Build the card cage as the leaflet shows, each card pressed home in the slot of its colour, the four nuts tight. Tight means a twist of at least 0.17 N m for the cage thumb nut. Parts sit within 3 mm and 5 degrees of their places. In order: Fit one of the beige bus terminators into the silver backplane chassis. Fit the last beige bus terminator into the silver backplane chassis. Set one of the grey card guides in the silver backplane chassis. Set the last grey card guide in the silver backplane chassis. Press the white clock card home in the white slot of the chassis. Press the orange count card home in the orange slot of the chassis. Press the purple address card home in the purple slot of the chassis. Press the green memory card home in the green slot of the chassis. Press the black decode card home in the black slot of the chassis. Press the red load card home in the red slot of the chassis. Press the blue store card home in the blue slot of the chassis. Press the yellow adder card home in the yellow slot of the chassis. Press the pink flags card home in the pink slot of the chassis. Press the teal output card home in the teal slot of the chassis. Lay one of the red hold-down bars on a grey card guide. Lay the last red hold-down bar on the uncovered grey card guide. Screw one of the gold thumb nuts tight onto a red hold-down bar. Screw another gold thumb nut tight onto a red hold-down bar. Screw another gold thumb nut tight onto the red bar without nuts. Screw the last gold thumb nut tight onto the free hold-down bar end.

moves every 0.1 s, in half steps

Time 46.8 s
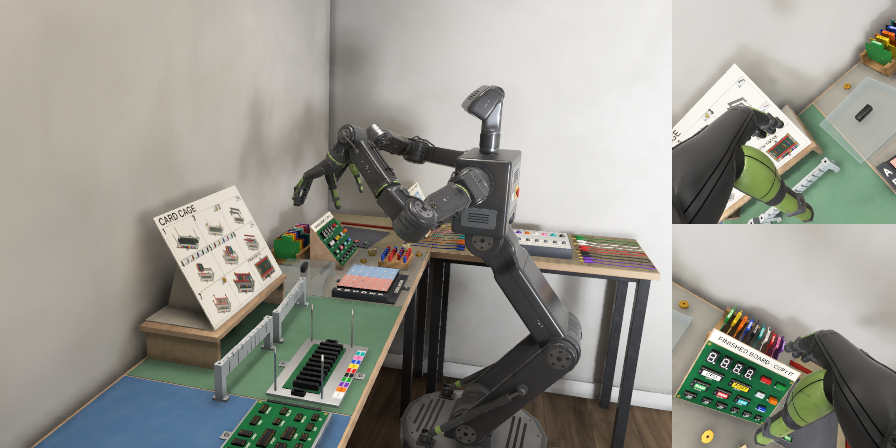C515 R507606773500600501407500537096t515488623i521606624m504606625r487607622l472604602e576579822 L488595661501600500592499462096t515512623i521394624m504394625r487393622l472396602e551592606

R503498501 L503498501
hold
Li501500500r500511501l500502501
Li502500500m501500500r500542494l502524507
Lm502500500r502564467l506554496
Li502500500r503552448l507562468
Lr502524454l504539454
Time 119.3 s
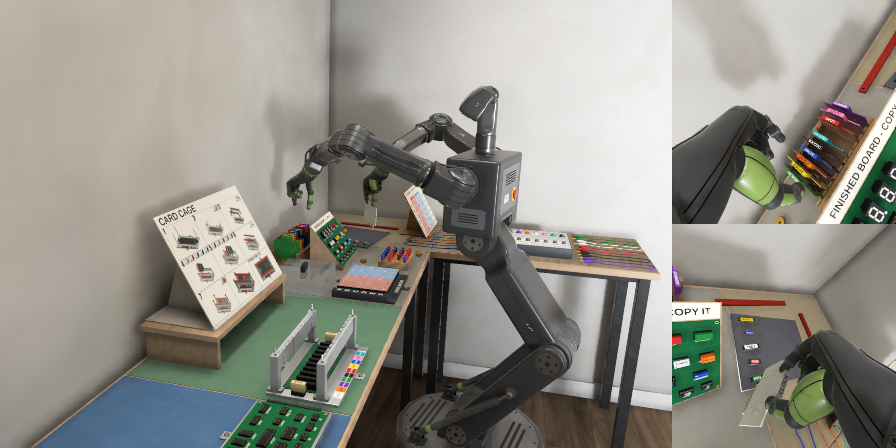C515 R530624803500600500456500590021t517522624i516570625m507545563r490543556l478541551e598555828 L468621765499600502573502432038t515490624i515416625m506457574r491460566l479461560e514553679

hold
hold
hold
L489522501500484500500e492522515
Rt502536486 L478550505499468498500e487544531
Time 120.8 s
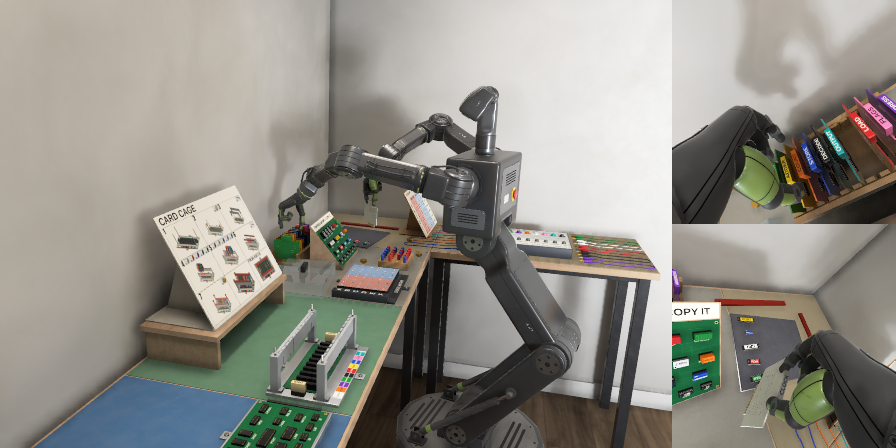C515 R531624803500600500456500590021t515522624i516570625m507545563r490543556l478541551e598555828 L458644768500600500596500473037t515489624i515417625m506457574r491460566l479461560e511570694

L500532500
L502530499500502500500t500496500i500505500
L504518498i500505500
L501502497500500500500t500497500i500505500
Lt500497500i500506500
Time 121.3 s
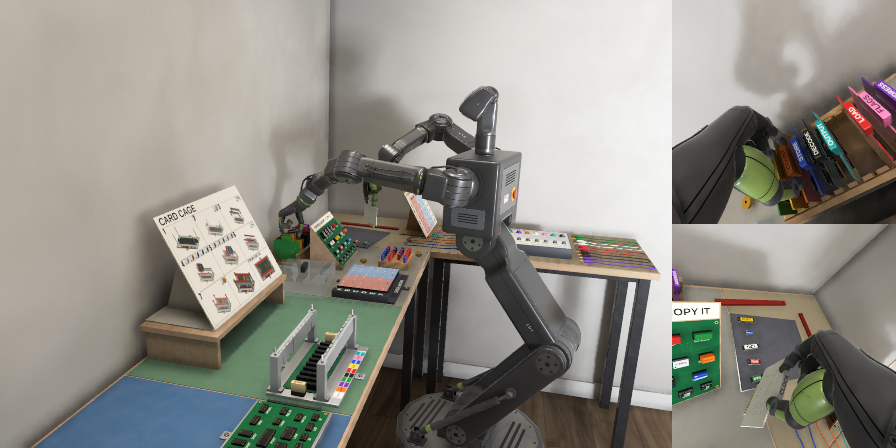C515 R530624803500600500456500590021t515522624i516570625m507545563r490543556l478541551e598555828 L457650768500600500596500472026t514482624i515425626m506457574r491460566l479461560e511574695

Lt500496500i500506500
Lt500496500i500506500
Rt505536486 Lt501495500i501507499l500500499
Lt502480495i503520494m500500497r499500497l500500498
Lt503467489i505533487l501500497
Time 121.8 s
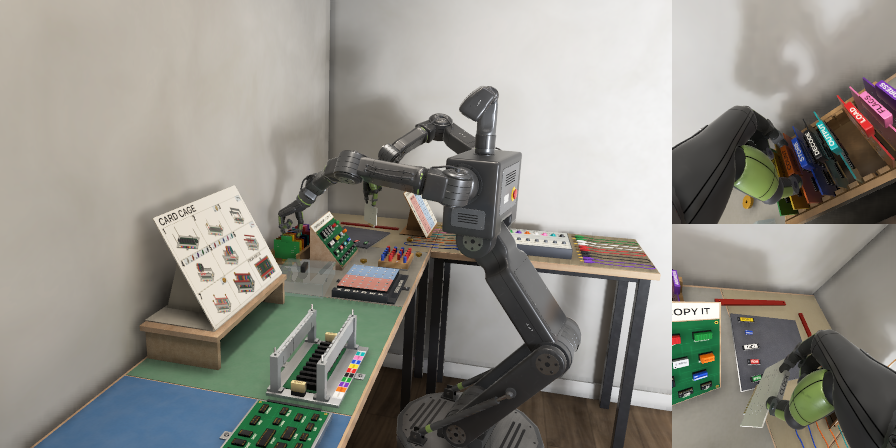C515 R530624803500600500456500590021t516522624i516570625m507545563r490543556l478541551e598555828 L457650768500600500596500472022t515480625i515430626m506457574r490460566l478461559e511574695

Lt504462486i506536485m500500497r500500497
Lt503462486i504536484m500500497r500500497l501499497
Lm500500497r500500497
Lt504463486m500500497r500500497l501500498
L502492499m500500497r500500497l500500498
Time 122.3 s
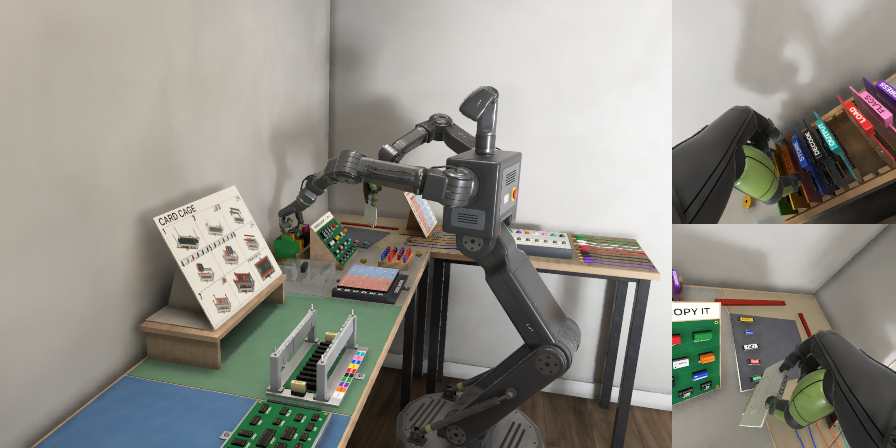C515 R530624803500600500456500590021t517522624i516570625m507545563r490543556l478541551e598555828 L457650768500600499596500472020t515478624i517430625m506457569r490460561l479460555e511574695

L502466499
L504432498i504537484m500500497r500499497l500500498e503464494
L505402497500502500500e505452488
L508386494500504500500t504463486m500500497l500499498e507448483
L511382487500510500500e509444473
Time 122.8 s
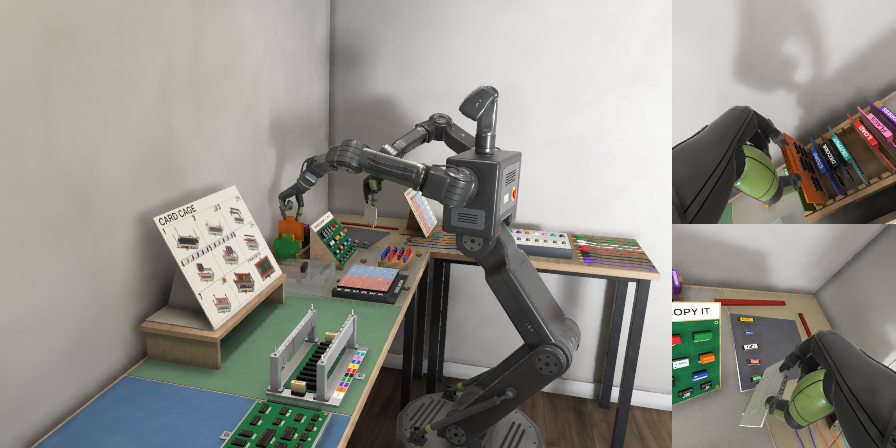C515 R530624803500600500456500590021t517522624i516570625m507545563r490543556l478541551e598555828 L458634768500600500596500471020t515478624i516430625m506457565r490459558l479460553e512564691

L516384478500516500500m500499498r500499499
L529396460500528500500
R497494495 L542416442499540498500
R476476479500506500500 L553446423499552498500m500499500r499499499l500499499
R449454459500514500500 L561476412500562500500e504506372
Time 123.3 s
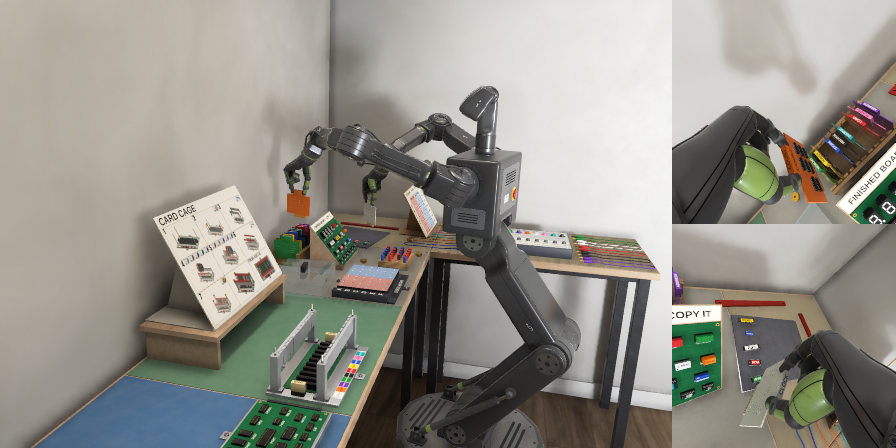C515 R528623801500600500458500591021t517522624i516570625m507545563r490543556l478541551e596554826 L467607756500600499582500443020t515478624i516430625m506455563r490458557l478459551e513553669

R429438442502518499500 L562498407500564500500e509524374
R421430435503520501500 L561508412499562498500e512538388
R430438444501516502500 L551512429499552498500e512538415
R448452460501512502500 L540508448499540498500
R475474482t502536486 L526504476499522498500
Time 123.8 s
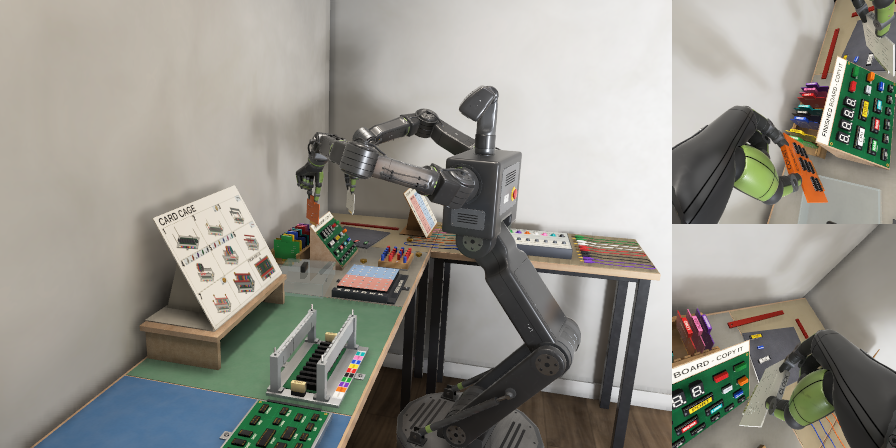C515 R510607786500600501472499596021t517522624i516570625m507545563r490543556l478541551e580550806 L480608735499600500544500410021t515478624i516430625m506455563r490458556l478458551e517561642

R496490497498502501500 L512500496
hold
R504498503
hold
B500504505
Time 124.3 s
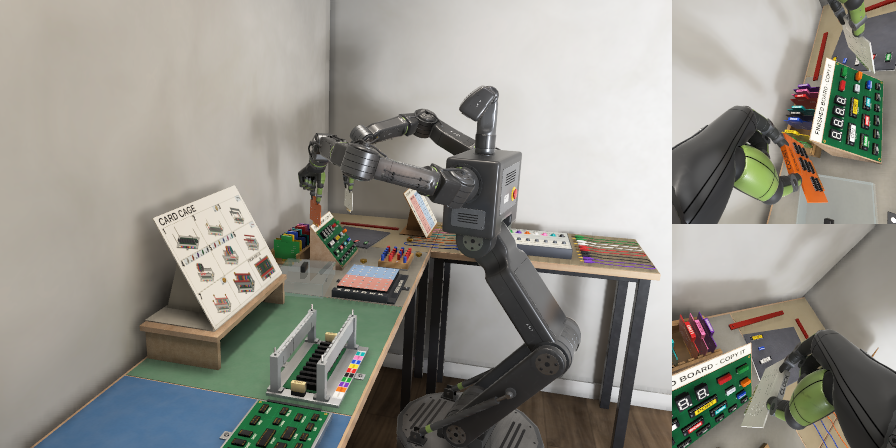C515 R509606786500600500473500596021t515522624i516570625m507545563r490543556l478541551e579550804 L482608734500600500541500409021t515478624i516430625m506455563r490458556l478458551e517562641

B500510513
B501517523
B501524532
B501530541
B501536548
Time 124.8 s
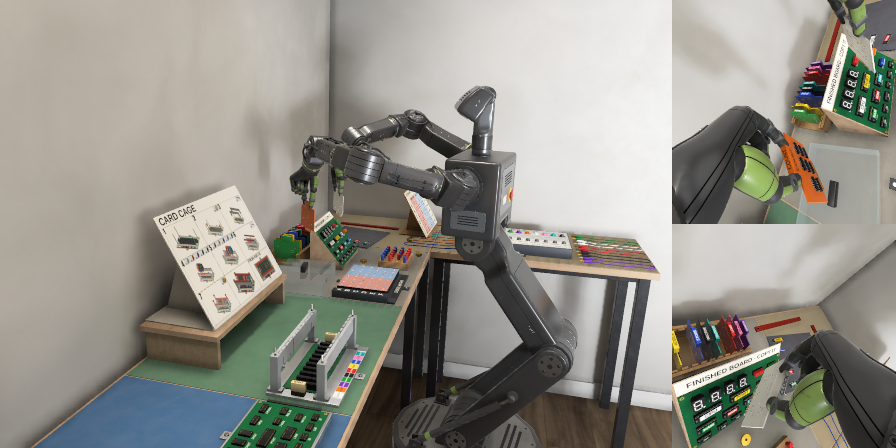C515 R497606766500600500464500593021t515522624i516570625m507545563r490543556l478541551e565550791 L475608712500600499550499413021t515478624i516430625m506455563r490458556l478458551e519562622

Rt505536487 B501541555
B500546562
B500550568
B500554573
B500557576
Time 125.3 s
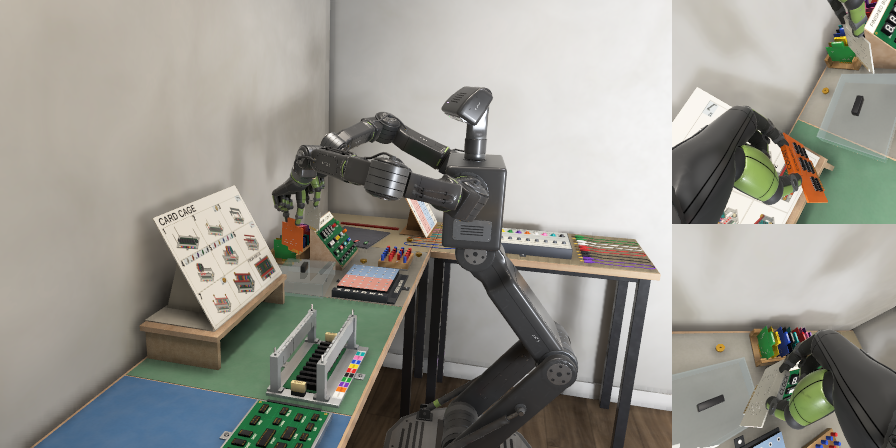C515 R477606711500600500442500582021t516522624i516570625m507545563r490543556l478541551e537550752 L469608653500600499569499428021t515478624i516430625m506455563r490458556l478458551e533562576

Lt505463486i505536485r500499500 B500558578
B499559580
B499560581
B499559580
B500557578
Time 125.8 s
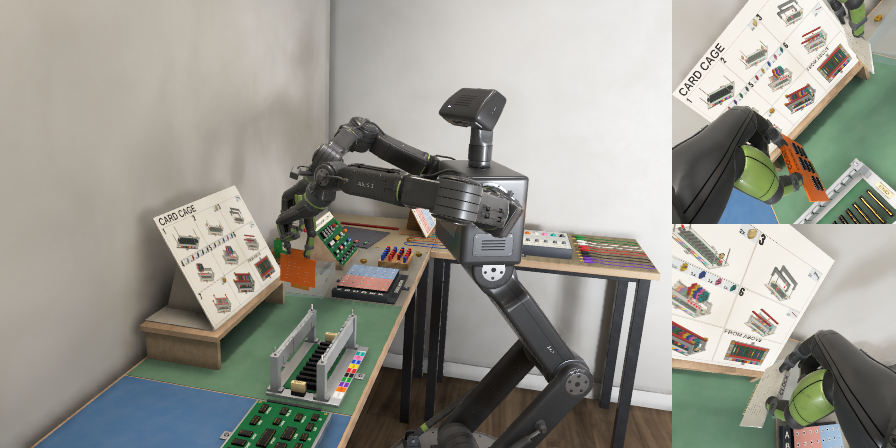C515 R471606645500600500422500563021t516522624i516570625m507545563r490543556l478541551e517550695 L479608587500600500586500449021t516478624i515430625m506455563r490457556l478458551e566562527

B500555574
B500553570
B500548565
B500543560
B501539553
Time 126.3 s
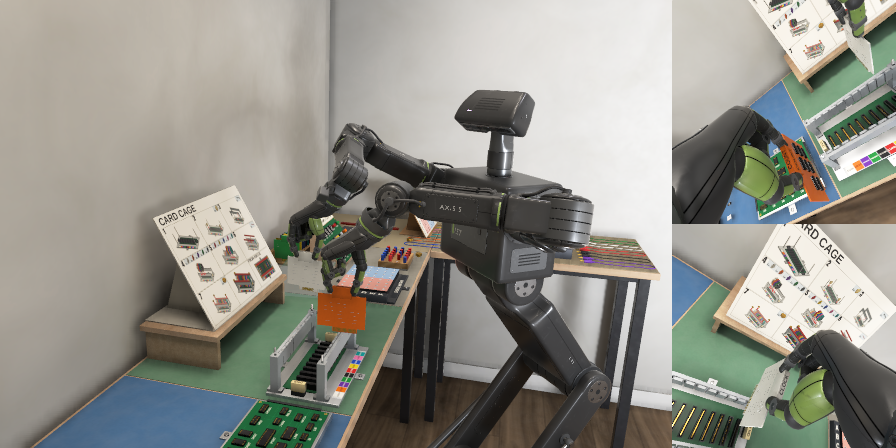C515 R485606576500600501407500538021t516522624i516570625m507545563r490543556l478541551e513550644 L509608523500600500597500476021t517478624i515430625m506455563r490457556l478458551e604561494

B501534545
B501527536
B501520528
Lt502463486 B501514519
B500507510
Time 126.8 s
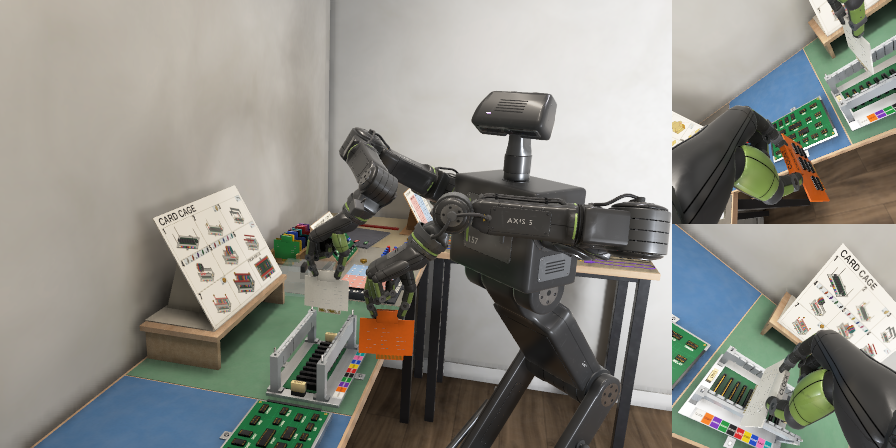C515 R497606548500600500403500526021t516522624i516570625m507545563r490543556l478541551e516550619 L528608498500600500599500489021t516478624i515430625m506455563r490457556l478458551e626561481

hold
hold
hold
hold
hold
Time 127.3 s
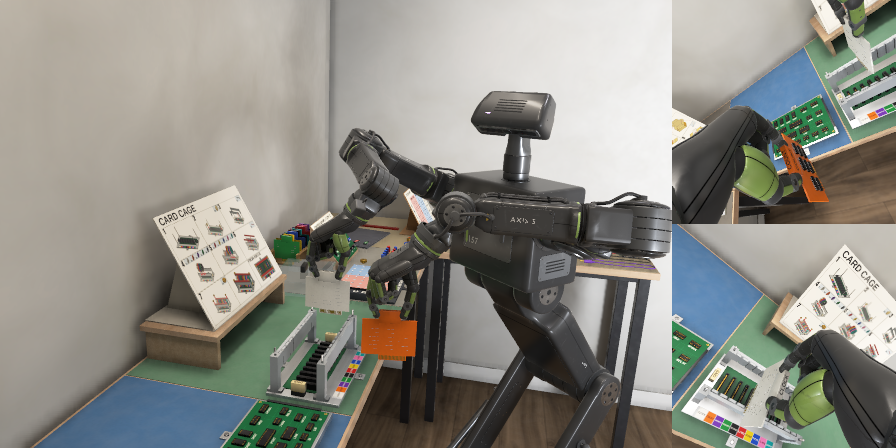C515 R497606548500600500403500525021t516522624i516570625m507545563r490543556l478541551e516550617 L528608498500600500599499490021t516478624i515430625m506455563r490457556l478458551e627562481

hold
hold
hold
hold
R499502503
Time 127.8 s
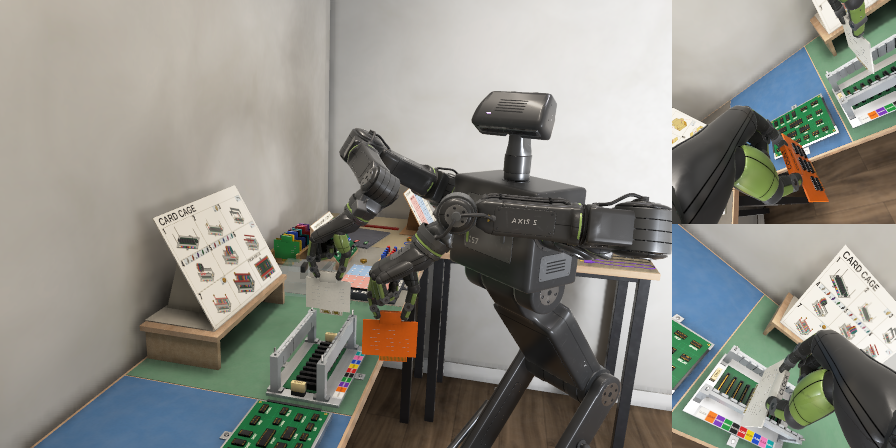C515 R497606547500600500403500525021t516522624i516570625m507545563r490543556l478541551e516550617 L528608498500600500599500490021t516478624i515430625m506455563r490457556l478458551e627562481

R485522497
R467548488
R452570482 Lt502463486
R447578480498502501500
R453568484498502501500
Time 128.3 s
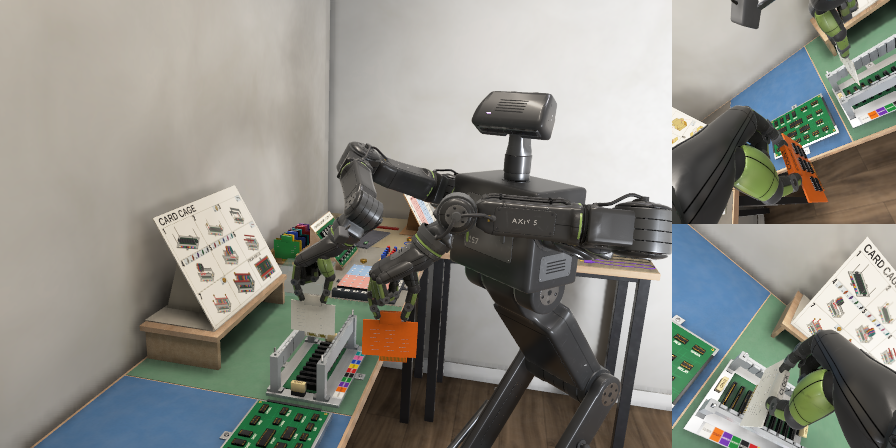C515 R488620543500600500403500526021t516522624i516570625m507545563r490543556l478541551e515559613 L528608497500600500599500490021t515478624i515430625m506455563r490457556l478458551e627562481

R466550491
R483524498
hold
hold
hold
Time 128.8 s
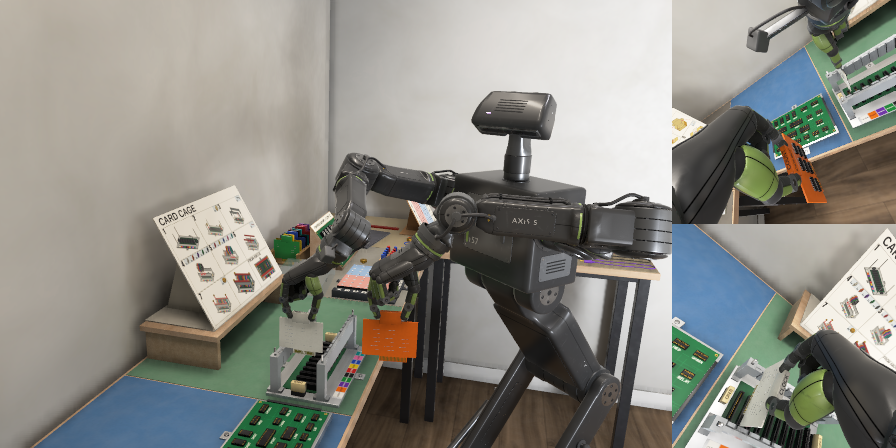C515 R483627541500600500403500526021t516522624i516570625m507545563r490543556l478541551e514564611 L528608498500600500599500490021t514478624i515430625m506455563r490457556l478458551e627561481

R499498503
hold
R502502504
R505510502499502498500
R505520502498502496500
